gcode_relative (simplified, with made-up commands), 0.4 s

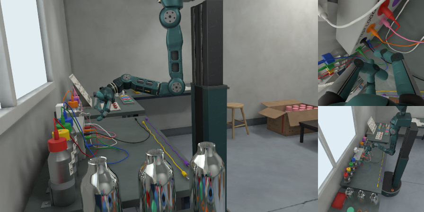R 476 5 155, 45 34 -82, -87 -3 -49, 27, tips 0 29 106, 16 9 152, -16 9 153. Base. Camera 497 1277 447, -25 -95 -20, -96 26 -5

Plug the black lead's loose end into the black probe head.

G91 G1 X-31.2 Y-41.8 Z23.5 A-29.5 B-1.2 C15.0 S26.9
